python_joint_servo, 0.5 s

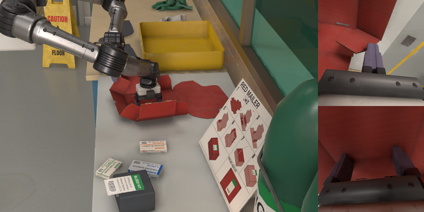R joints 74 25 -111 85 76 -62 -36, 520 -120 815, 0 0 -100, 98 21 0, 81. L joints 74 19 -104 111 69 -78 19, 379 8 893, -1 -1 -100, -98 -22 1, 0. Torso joints 394. Camera 413 -1868 1827, 8 86 -50, 100 -8 1
right.servo_j([1.295, 0.439, -1.929, 1.484, 1.335, -1.085, -0.630])
right.gripper.move(0.081)
left.servo_j([1.286, 0.332, -1.814, 1.944, 1.201, -1.361, 0.332])
left.gripper.move(0.000)
torso.move(0.394)

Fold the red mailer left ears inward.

right.servo_j([1.280, 0.437, -1.938, 1.481, 1.322, -1.072, -0.632])
right.gripper.move(0.082)
left.servo_j([1.305, 0.332, -1.806, 1.797, 1.251, -1.322, 0.188])
